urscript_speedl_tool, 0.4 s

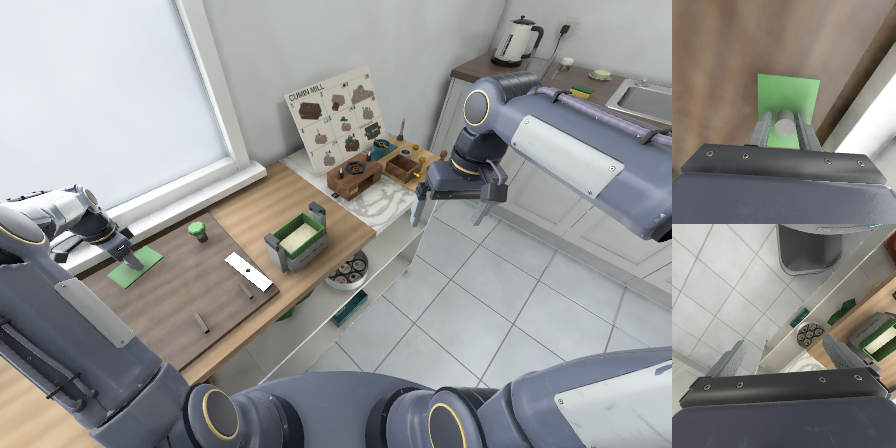R 214 376 340, 0 100 0, -100 0 -2, 110. L -556 609 388, 1 100 0, -87 1 49, 35. Base. Camera 641, 0 76 66, 100 0 0

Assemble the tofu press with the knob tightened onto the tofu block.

speedl(in_tool([0.000, 0.000, 0.000, 0.00, 0.00, 0.00]), a=5) # right
rq_move(0) # right
speedl(in_tool([-0.001, 0.002, 0.000, 0.01, 0.00, 0.00]), a=5) # left
rq_move(254) # left
set_base([0.000, 0.000, 0.000])
